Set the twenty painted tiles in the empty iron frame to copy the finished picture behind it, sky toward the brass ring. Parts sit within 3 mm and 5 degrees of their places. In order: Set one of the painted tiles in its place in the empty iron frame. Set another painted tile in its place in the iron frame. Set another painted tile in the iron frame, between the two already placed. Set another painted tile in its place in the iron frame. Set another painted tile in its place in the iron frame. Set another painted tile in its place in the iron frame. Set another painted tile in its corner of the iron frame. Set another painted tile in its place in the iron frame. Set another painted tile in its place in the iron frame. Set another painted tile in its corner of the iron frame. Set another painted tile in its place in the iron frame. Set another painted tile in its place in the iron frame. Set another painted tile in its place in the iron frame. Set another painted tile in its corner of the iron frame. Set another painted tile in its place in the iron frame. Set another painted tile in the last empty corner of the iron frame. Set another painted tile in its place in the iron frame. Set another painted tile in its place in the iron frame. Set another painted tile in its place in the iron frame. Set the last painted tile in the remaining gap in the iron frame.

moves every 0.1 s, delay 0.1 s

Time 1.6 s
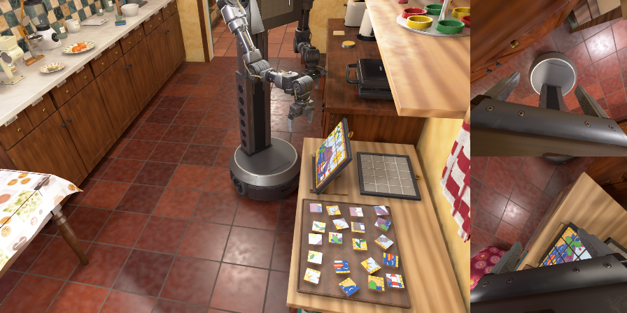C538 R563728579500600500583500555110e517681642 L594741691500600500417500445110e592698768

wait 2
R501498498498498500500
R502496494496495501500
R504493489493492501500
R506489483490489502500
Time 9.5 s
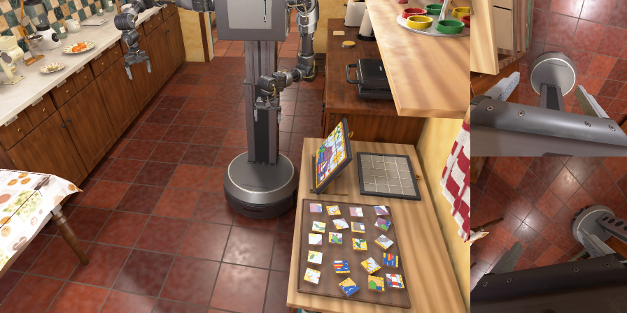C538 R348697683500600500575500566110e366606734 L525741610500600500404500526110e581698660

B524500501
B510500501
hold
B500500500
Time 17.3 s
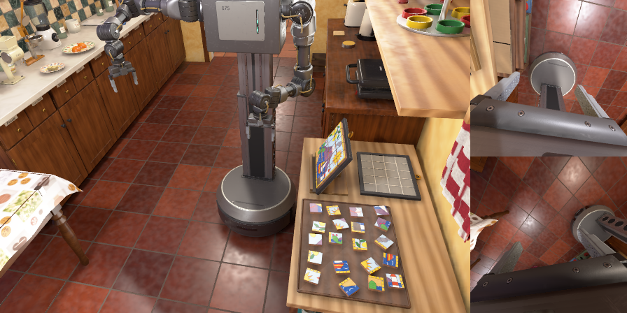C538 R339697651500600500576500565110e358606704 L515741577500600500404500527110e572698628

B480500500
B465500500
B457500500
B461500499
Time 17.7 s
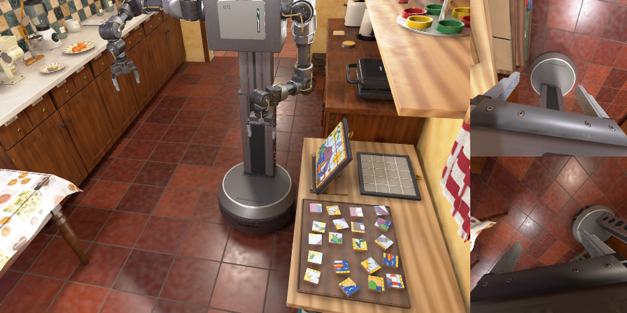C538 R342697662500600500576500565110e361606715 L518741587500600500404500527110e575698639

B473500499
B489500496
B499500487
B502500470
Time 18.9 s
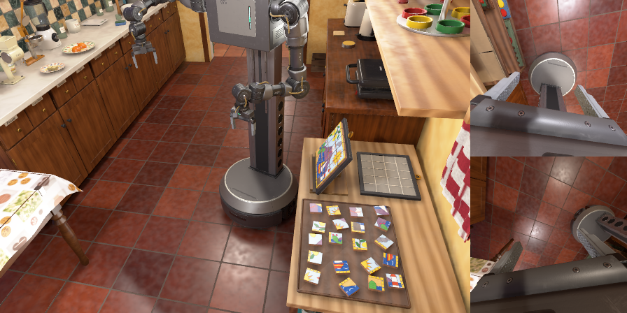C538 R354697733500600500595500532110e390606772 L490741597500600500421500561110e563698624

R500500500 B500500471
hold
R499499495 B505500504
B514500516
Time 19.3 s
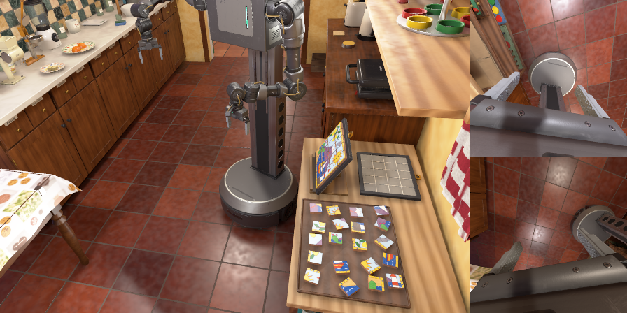C538 R356697737500600499596500529110e395606778 L487741598500600500423500564110e560698621

B525501527
R497501497 L499501497 B535501537
R497501495 L499501497 B543502545
B552502553
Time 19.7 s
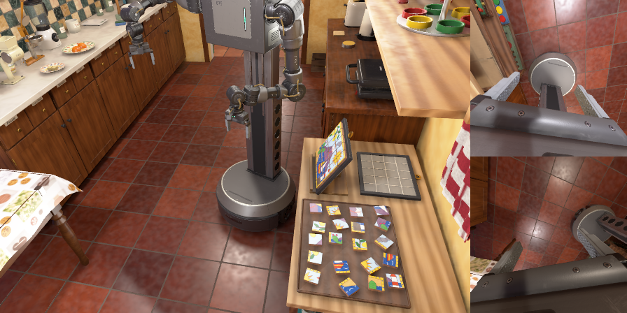C538 R343697712500600499593500538110e377606755 L486741586500600500417500556110e557698616

B558503561
R500499498 B564504566
R500499497 L501501498 B569505572
B571505573
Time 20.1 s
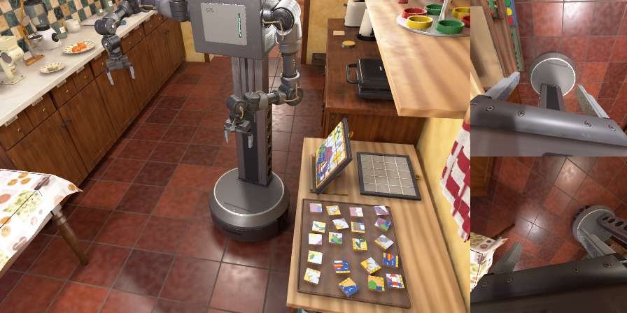C538 R322697650500600499582500557110e350606708 L490741558500600500407500537110e553698605

B574505575
B573505575
B572505574
B570505573
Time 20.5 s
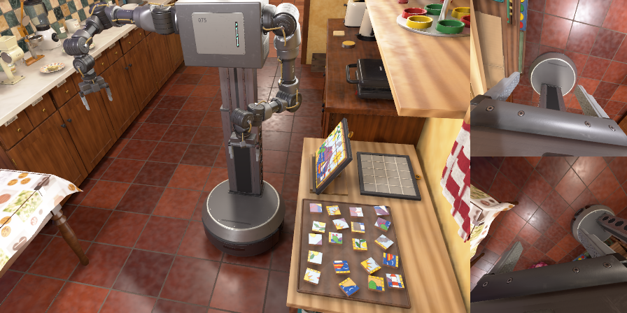C538 R315697592500600500570500571110e329606647 L497741534500600500402500519110e550698590

B565504567
B560504561
B553503555
B546503547
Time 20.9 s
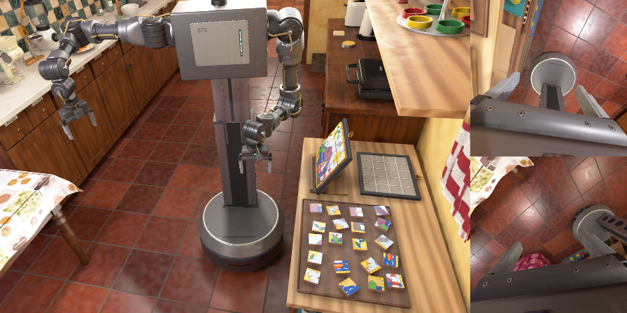C538 R319697537500600500556500583110e323606593 L508741512500600500400500501110e550698578

B538502538
R500499503 L500499502 B529502528
B518501517
R499500505 L499499502 B508501508
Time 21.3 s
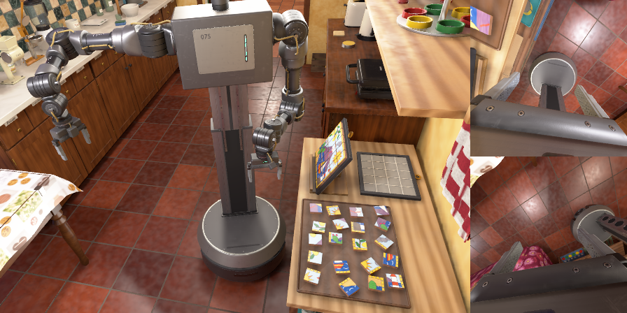C538 R324697510500600500549500587110e323606567 L515741502500600500400500492110e551698571

B501501505
B499501509
B499501516
R501499498 B500501522
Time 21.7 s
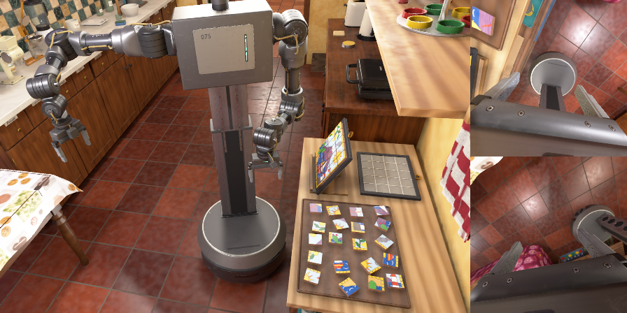C538 R325697509500600500547500588110e323606564 L516741504500600500400500490110e551698572

R502499496 B500501526
B501501531
B500501536
R500500501 L500499502 B500501541
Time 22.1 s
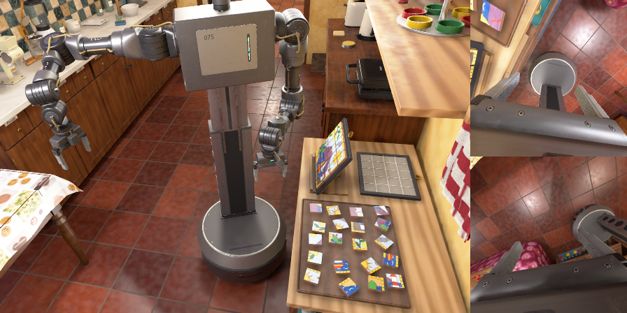C538 R331697495500600500539500592110e325606551 L522741506500600500402500482110e551698578

B499501546
B500501551
B500501556
R501500499 B500501561
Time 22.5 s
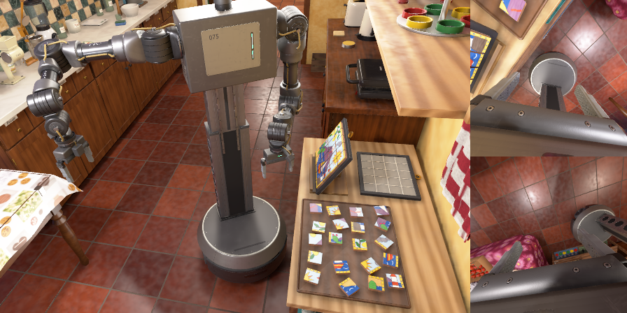C538 R346697471500600500524500597110e330606529 L533741514500600500406500466110e550698588

B499501564
B499501568
B500501572
B500501577
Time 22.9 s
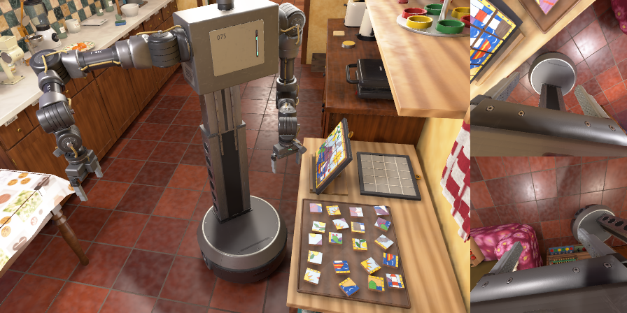C538 R366697450500600500507500600110e341606500 L542741524500600500413500451110e546698601

B499501578
B499501580
R501499500 L500500501 B499501584
B499501586
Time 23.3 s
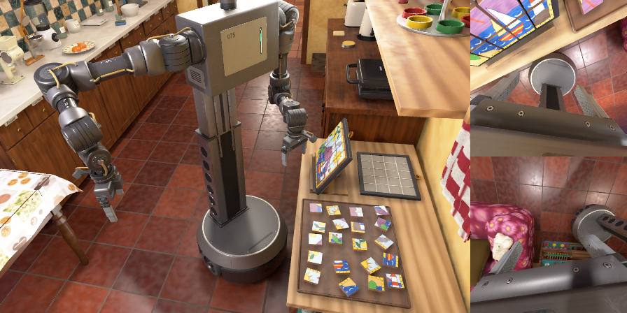C538 R397697427500600500484500599110e362606470 L552741539500600500427500432110e538698615

B499501588
B499501590
B499501591
B499501592
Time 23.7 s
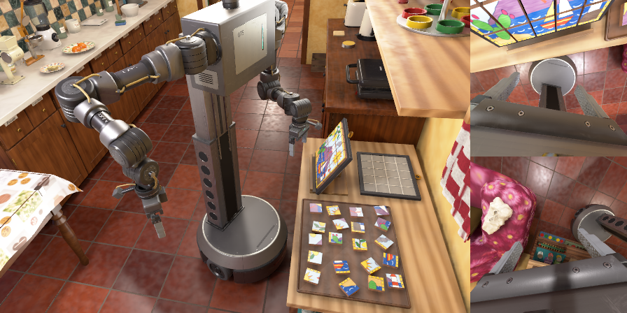C538 R443697409500600500457500590110e392606444 L559741561500600500449500414110e525698628

L500500501 B499501592
B499501591
B499502591
B499502590
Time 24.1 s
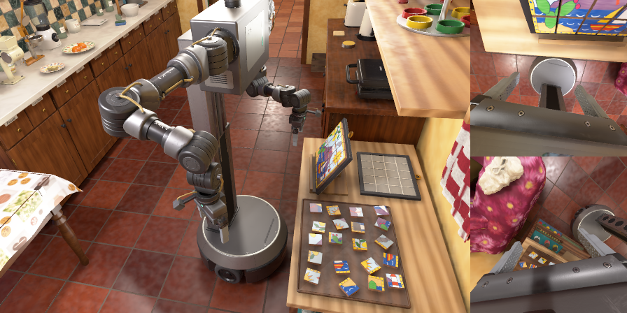C538 R481697405500600500437500578110e429606425 L560741579500600500470500405110e510698638

B499502590
B498502588
B498502586
B499502584
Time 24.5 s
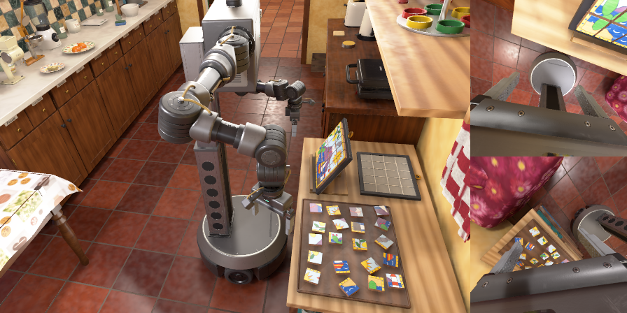C538 R523697410500600500420500560110e467606416 L556741598500600500494500400110e493698643

B499502582
R500500500 B499502578
B499502575
B499502572
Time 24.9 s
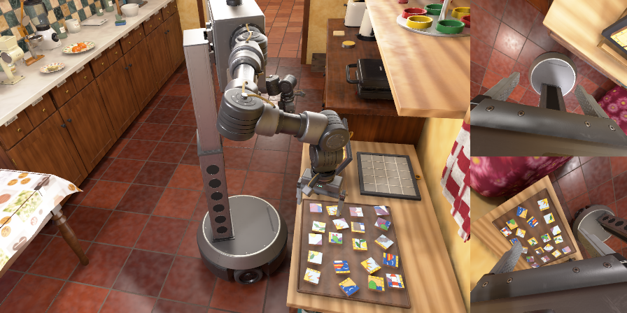C538 R559697424500600500408500540110e503606417 L549741615500600500517500401110e477698644

B499502568
B499502564
R499500500 B500502561
B500502556
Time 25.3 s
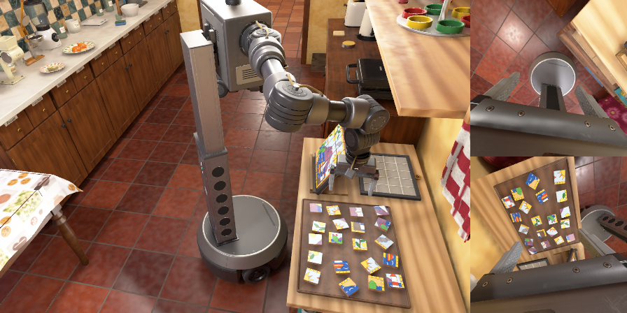C538 R585697441500600500403500522110e532606424 L540741627500600500535500406110e464698642

B499502550
R499499500 B499503544
B500503541
B500503536
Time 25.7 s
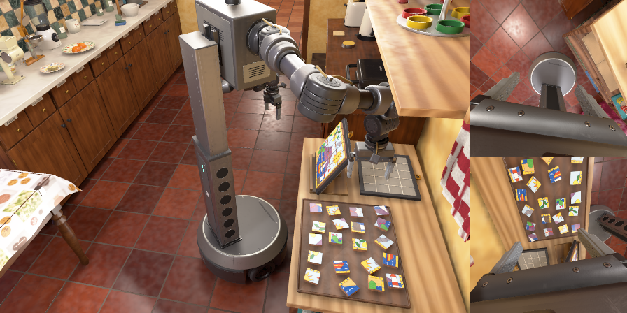C538 R602697456500600500400500509110e551606432 L532741634500600500547500412110e455698639

R500500500 L501500500 B500503529
B500503524
B500503519
R499500499 B500503512
